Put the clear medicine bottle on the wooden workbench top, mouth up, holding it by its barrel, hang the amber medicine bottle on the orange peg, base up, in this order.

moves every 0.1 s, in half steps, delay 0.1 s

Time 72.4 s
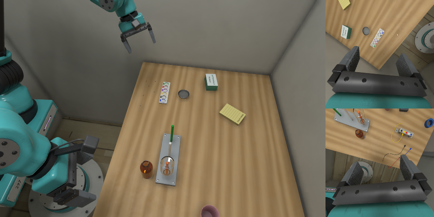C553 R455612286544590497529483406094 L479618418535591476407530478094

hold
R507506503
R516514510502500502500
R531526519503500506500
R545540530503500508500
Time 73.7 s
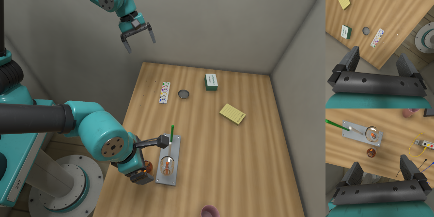C553 R488640306535594506526497403094 L479618418535591476407530478094

R549540529506504501500
R534528521
R518516511
R507506505
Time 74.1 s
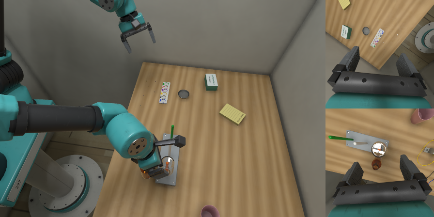C553 R496647311534594508524500403094 L479618418535591476407530478094

hold
hold
R500500500502500500500
hold
hold
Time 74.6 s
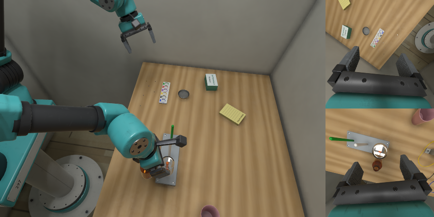C553 R496647311534593509524500403094 L479618418535591476407530478094

R500502500
R504512499
R510526500
R519546503
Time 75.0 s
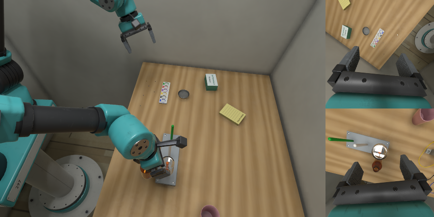C553 R497650311534594509524500403094 L479618418535591476407530478094

R523562507
R523564507
R521556505500502498482
R517544504
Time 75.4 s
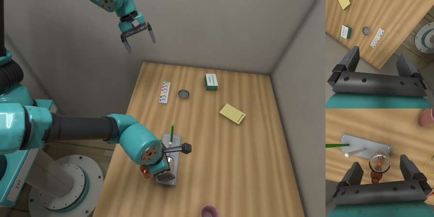C553 R502663312535593508523500403092 L479618418535591476407530478094

R510532502500500500500
R506516501
hold
hold
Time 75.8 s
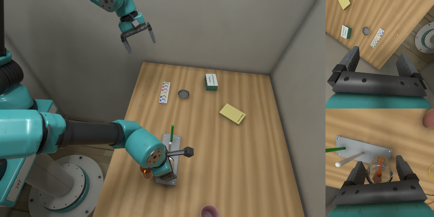C553 R504667312535593508523500403076 L479618418535591476407530478094

R500498500500500500460
R500500500500500500460
R500500500500500500460
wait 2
R500500500500500500460
R500500500500500500460
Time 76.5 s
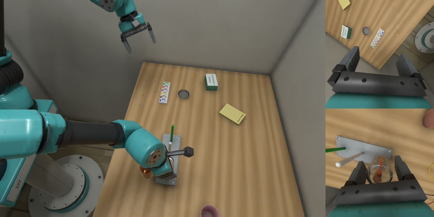C553 R504667312535593508523500403061 L479618418535591476407530478094

R500500500500500500460
R500500500500500500460
R500500500500500500490
R500500500500500500490
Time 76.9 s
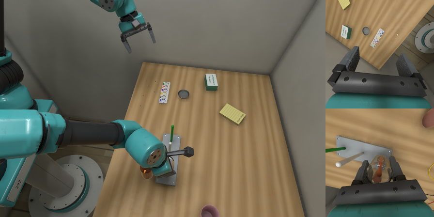C553 R504667312535593508523500403048 L479618418535591476407530478094

R500500500500500500490
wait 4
R500484500 L502498498496498501500
R500464500 L503496495490496502500
R500438500 L507496491484494502500
R500420500 L508494489478492503500
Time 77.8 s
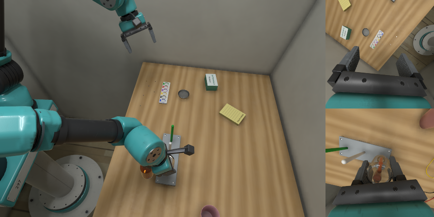C553 R504660312535593509523500403048 L480618416534589471407527474094

R500406500 L510492486474492504500
R500404500 L512492484470490505500
R500404500 L511490482468490505500
R498406502502502502500 L512488484466490505500
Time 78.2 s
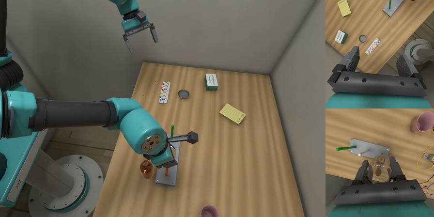C553 R504640312535593509523500403048 L482616413534582455409517462094

R500422516511510506500 L512488484466492503500
R503440530520516509500 L514488484468492503500
R505464536524520512500 L514488486468492503500
R506478540528520514500 L512488486468492501500
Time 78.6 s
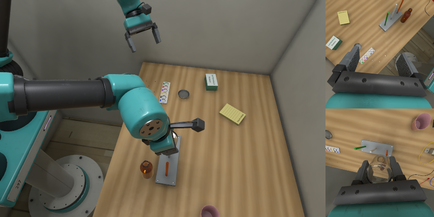C553 R504627317531594515515511402048 L485613410535572440411505454094

R504486542528520514500 L512488484466494501500
R504484540528520514500 L512488484468494501500
R504486542531518516500 L514488486468492501500
R504486540531516516500 L512488488467492499500
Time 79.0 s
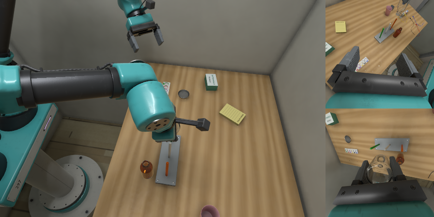C553 R505623327524591534495536407048 L488610406539554425414491449094

R504484542531516518500 L512488488465494499500
R504484542531514518500 L512486488465494499500
R504484540531512518500 L512486486467492499500
R504482540533512517500 L512486488467492499500
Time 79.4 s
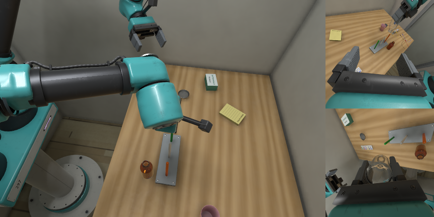C553 R506619336517584552480555419048 L491607403543533416417478448094

R504484542533512517500 L512488488467492499500
R504482542533510519500 L512488488467492499500
R504482540531506519500 L513486490467492499500
R506484540531506519500 L513488490467492499500
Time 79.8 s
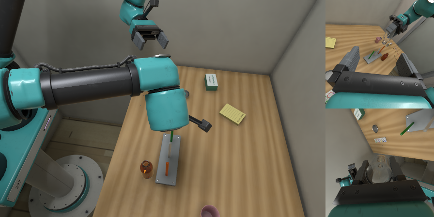C553 R507615345511571570466569436048 L493605400549512413420466450094

R506482540533506519500 L513486490467490499500
R504482540535504519500 L513488490467488499500
R502480540533502519500 L513488490467488499500
R504482540533500519500 L513488492469488499500
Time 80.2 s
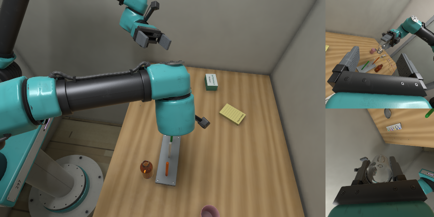C553 R508611354505552585453577456048 L496602398556491417424454454094

R504480540533500519500 L513488492469488499500
R504480540533498519500 L513488492469488499500
R504480540533496519500 L513488492469486499500
R506482538533496519500 L513488492470484501500
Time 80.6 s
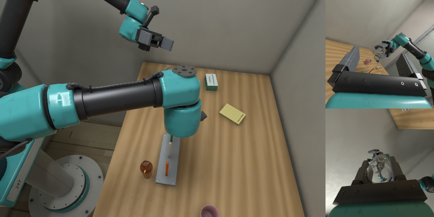C553 R509607363497530595443578474048 L499599396564473428429444458094

R505482536533496517500 L513490492474486500500
R503484532528496514500 L511492494478488499500
R502486524522496511500 L508494497484490500500
R502490516515496508500 L504496497490492500500
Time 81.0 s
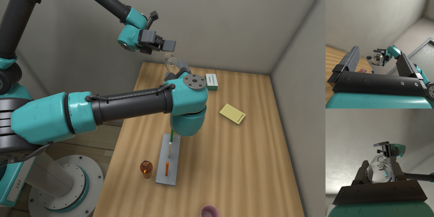C553 R510603370492509599435575489048 L501597395570462439433437461094

R501496508 L504498499494496501500
L502500500
hold
hold
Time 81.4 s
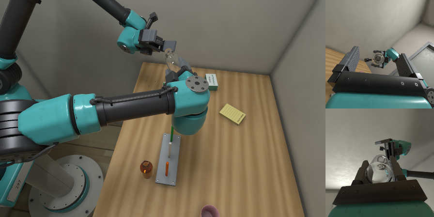C553 R510602371491505599434574490048 L502597395571461442434436462094

hold
L504502485
L511506468
L520510446498500500500
R500500500502500500500 L526512431
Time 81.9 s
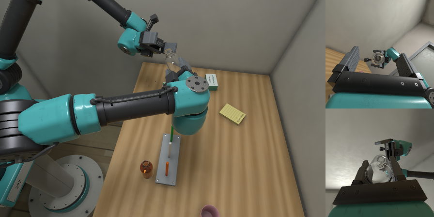C553 R510602371491505599434574490048 L503597391571461442434436462094

L527516425
L523512436500500498482
L518510449
L513508464
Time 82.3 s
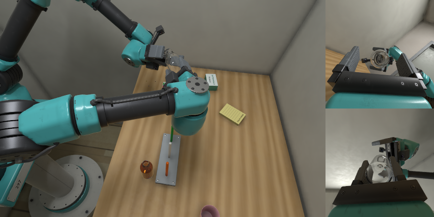C553 R510603371491504600434574491048 L508600376571460442433436462093

L507504483
L503502495
L500500500
L498500500500500502460
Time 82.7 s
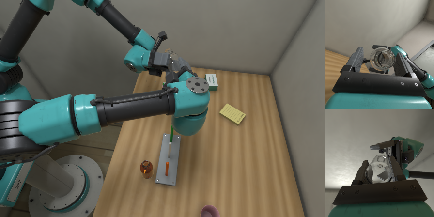C553 R510603371491505600434574491048 L510601371571460442433436462076

L500500500500500502460
L500500500500500500460
L500500500500500500460
L500500500500500500460
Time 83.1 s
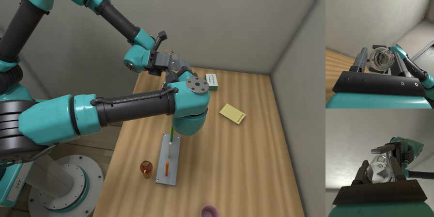C553 R510603371491504600434574491048 L510601371571461442434435462053

L502500502500500500490
R500500500500500500500 L502500502500500500490
L500500502500500500490
hold
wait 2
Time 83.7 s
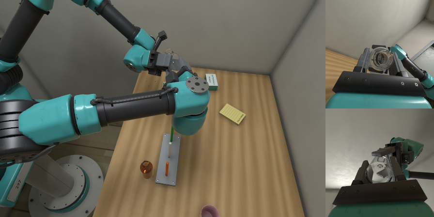C553 R511603371492505600434574491048 L510601371571460442433435463048

hold
R500500498500500500523
hold
R500500500
hold
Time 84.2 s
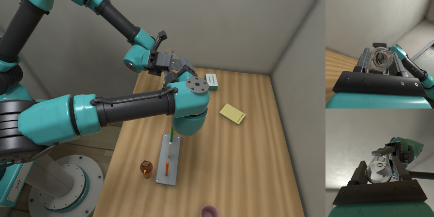C553 R511603371492505600434574491070 L510601372571461442434435462048

hold
hold
R501500494500500500523 L497498507
R505502483 L493496519
R513506466 L488496538500500502500
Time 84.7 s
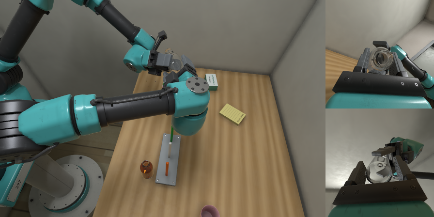C553 R511603371492505600434574491076 L510601372571461442434435462048

R520512448 L482498555503498504500
R525514436 L487510550509496509500
R526514433 L504534526519494517500
R523512442 L517550505525492520500
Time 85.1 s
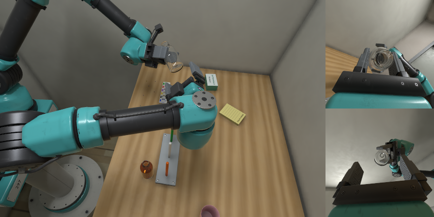C553 R514605360492505600434574491094 L507602382573465442436434459048

R516508457 L520558499528490522500
R509504476 L520558499528490524500
R505502491 L518556499528490522500
R502502498 L520558499528492522500
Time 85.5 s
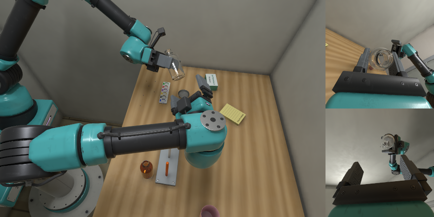C553 R518606350492505600434575491094 L511615383582492443452436440048

L520558499530492522500
L518558499529492520500
L518558501529492520500
L518558501529492520500
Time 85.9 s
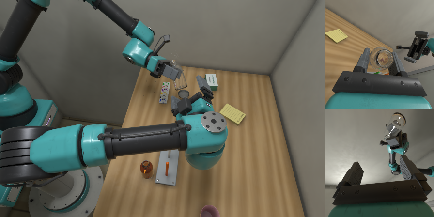C553 R518607350492505600434574491094 L516628382584517449465445424048

L518558501531492519500
L518556501531494519500
L516558502531494519500
L516556502531492518500
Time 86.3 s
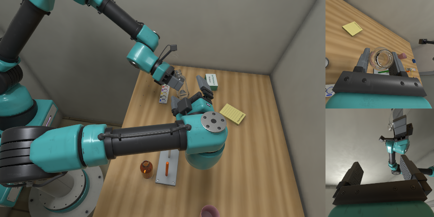C553 R518607350492505600434574491094 L519639383583537458475458413048

L516556500531492518500
L516556502529494518500
L517558504531494519500
L519560505531492518500
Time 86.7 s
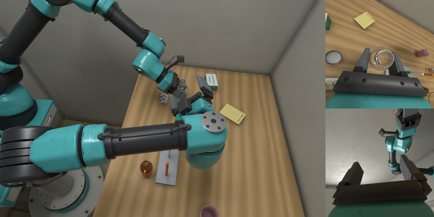C553 R518607350492505600434574491094 L523652383578556473484477404048

L519564503531492516500
L515572504526494514500
L508578501515496508500
L504570499507498503500
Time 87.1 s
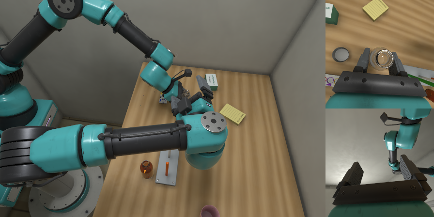C553 R518607350492505600434574491094 L527669384571570492490498400048

L502552500
L500530502
hold
hold
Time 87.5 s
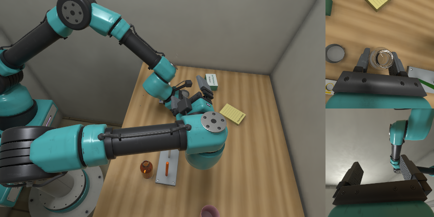C553 R518607350492505600434574491094 L527679384571571493491500400048

hold
hold
L500500500
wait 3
L500506500
L500512500
L500514498
